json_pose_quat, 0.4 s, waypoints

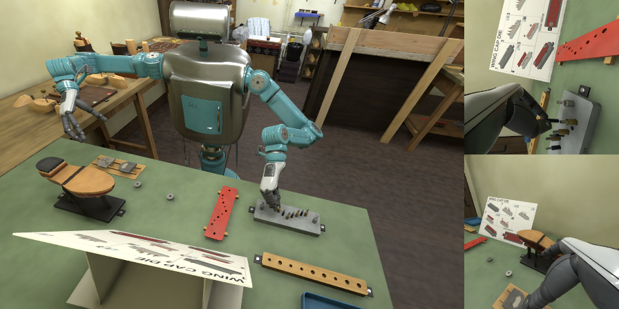R 492 -264 1045, -5 57 -82, 100 9 0, 96, tips 15 -12 123, 21 106 124, 4 106 125. L 532 398 924, 22 46 -86, -96 27 -10, 0, tips 15 -37 124, 16 -55 125, 6 -45 63. Base. Camera 953 332 1478, -73 -16 -66, -26 97 6
{"right": {"position": [0.492, -0.264, 1.045], "rotation": [0.223, -0.644, -0.703, -0.202], "gripper": 0.096, "thumb": [0.015, -0.012, 0.123], "index": [0.021, 0.106, 0.124], "middle": [0.004, 0.106, 0.125]}, "left": {"position": [0.532, 0.398, 0.924], "rotation": [0.239, -0.591, 0.761, 0.119], "gripper": 0.000, "thumb": [0.015, -0.037, 0.124], "index": [0.016, -0.055, 0.125], "middle": [0.006, -0.045, 0.063]}, "base": [0.000, 0.000, 0.000]}

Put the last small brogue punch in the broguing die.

{"right": {"rotation": [0.222, -0.644, -0.703, -0.202]}, "left": {"position": [0.510, 0.398, 0.913], "rotation": [0.235, -0.592, 0.761, 0.120], "thumb": [0.016, -0.044, 0.122], "index": [0.017, -0.049, 0.123]}}
